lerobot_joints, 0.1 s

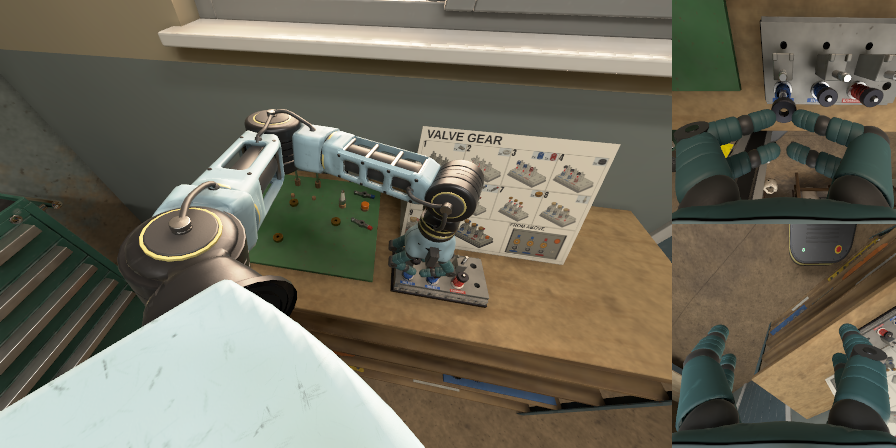R joints -5 135 22 118 -44 80 125, 376 -263 304, 0 0 -100, 0 100 0, 112, tips 19 -66 131, 19 66 131, -19 66 131, -19 -66 131. L joints 79 51 -84 122 -97 92 20, 394 155 108, 0 0 -100, 65 -76 0, 13, tips 19 14 109, 19 -15 109, -19 -11 107, -19 10 108. Torso joints 690. Base. Head 51 50. Camera 101 59 566, 40 50 -77, 78 -63 0
{"right_j1.pos": -5.2, "right_j2.pos": 135.1, "right_j3.pos": 22.4, "right_j4.pos": 117.9, "right_j5.pos": -43.9, "right_j6.pos": 80.2, "right_j7.pos": 125.2, "right_grip.pos": 100, "right_thumb_x.pos": 18.6, "right_thumb_y.pos": -65.8, "right_thumb_z.pos": 131.2, "right_index_x.pos": 18.6, "right_index_y.pos": 65.7, "right_index_z.pos": 131.2, "right_middle_x.pos": -18.6, "right_middle_y.pos": 65.7, "right_middle_z.pos": 131.2, "right_ring_x.pos": -18.6, "right_ring_y.pos": -65.7, "right_ring_z.pos": 131.2, "left_j1.pos": 78.9, "left_j2.pos": 50.9, "left_j3.pos": -83.7, "left_j4.pos": 121.5, "left_j5.pos": -97.3, "left_j6.pos": 91.6, "left_j7.pos": 20.3, "left_grip.pos": 12, "left_thumb_x.pos": 18.6, "left_thumb_y.pos": 14.4, "left_thumb_z.pos": 109.3, "left_index_x.pos": 18.6, "left_index_y.pos": -14.8, "left_index_z.pos": 109.2, "left_middle_x.pos": -18.6, "left_middle_y.pos": -11.2, "left_middle_z.pos": 107.4, "left_ring_x.pos": -18.6, "left_ring_y.pos": 10.4, "left_ring_z.pos": 107.8, "t1.pos": 690.0, "forward.pos": 0.0, "left.pos": 0.0, "turn_left.pos": 0.0, "pan.pos": 50.9, "tilt.pos": 50.1}

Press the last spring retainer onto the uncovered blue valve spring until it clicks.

{"right_j1.pos": -5.2, "right_j2.pos": 135.1, "right_j3.pos": 22.4, "right_j4.pos": 117.9, "right_j5.pos": -43.9, "right_j6.pos": 80.2, "right_j7.pos": 125.2, "right_grip.pos": 100, "right_thumb_x.pos": 18.6, "right_thumb_y.pos": -65.8, "right_thumb_z.pos": 131.2, "right_index_x.pos": 18.6, "right_index_y.pos": 65.7, "right_index_z.pos": 131.2, "right_middle_x.pos": -18.6, "right_middle_y.pos": 65.7, "right_middle_z.pos": 131.2, "right_ring_x.pos": -18.6, "right_ring_y.pos": -65.7, "right_ring_z.pos": 131.2, "left_j1.pos": 75.8, "left_j2.pos": 51.1, "left_j3.pos": -85.9, "left_j4.pos": 121.1, "left_j5.pos": -101.6, "left_j6.pos": 88.3, "left_j7.pos": 20.1, "left_grip.pos": 0, "left_thumb_x.pos": 18.6, "left_thumb_y.pos": 11.7, "left_thumb_z.pos": 107.6, "left_index_x.pos": 18.6, "left_index_y.pos": -11.0, "left_index_z.pos": 106.9, "left_middle_x.pos": -18.6, "left_middle_y.pos": -11.5, "left_middle_z.pos": 107.6, "left_ring_x.pos": -18.6, "left_ring_y.pos": 10.3, "left_ring_z.pos": 107.9, "t1.pos": 690.0, "forward.pos": 0.0, "left.pos": -0.1, "turn_left.pos": 0.0, "pan.pos": 50.9, "tilt.pos": 50.1}
